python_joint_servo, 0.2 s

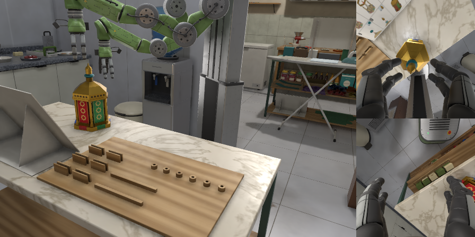R joints 13 -24 80 61 109 160 6, 452 -285 1000, 0 0 -100, 0 100 0, 126, tips 18 -74 147, 18 74 147, -18 74 147, -18 -74 147. L joints -22 44 58 11 118 149 -135, 608 -15 1142, -1 1 -100, -10 -99 -1, 60, tips 19 38 147, 18 -38 146, -18 -37 146, -18 37 146. Torso joints 776. Base. Camera 729 1246 1315, -40 -84 -35, -91 42 3
right.servo_j([0.230, -0.420, 1.400, 1.067, 1.904, 2.799, 0.103])
right.gripper.move(0.126)
right.move_thumb(0.018, -0.074, 0.147)
right.move_index(0.018, 0.074, 0.147)
right.move_middle(-0.018, 0.074, 0.147)
right.move_ring(-0.018, -0.074, 0.147)
left.servo_j([-0.386, 0.769, 1.007, 0.191, 2.064, 2.607, -2.359])
left.gripper.move(0.060)
left.move_thumb(0.019, 0.038, 0.147)
left.move_index(0.018, -0.038, 0.146)
left.move_middle(-0.018, -0.037, 0.146)
left.move_ring(-0.018, 0.037, 0.146)
torso.move(0.776)
base.move(0.000, 0.000, 0.000)

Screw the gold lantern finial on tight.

right.servo_j([0.231, -0.425, 1.404, 1.067, 1.903, 2.801, 0.101])
left.servo_j([-0.386, 0.975, 0.705, 0.252, 2.148, 2.502, -2.275])
left.move_index(0.018, -0.039, 0.146)
left.move_middle(-0.018, -0.038, 0.146)
left.move_ring(-0.018, 0.038, 0.146)
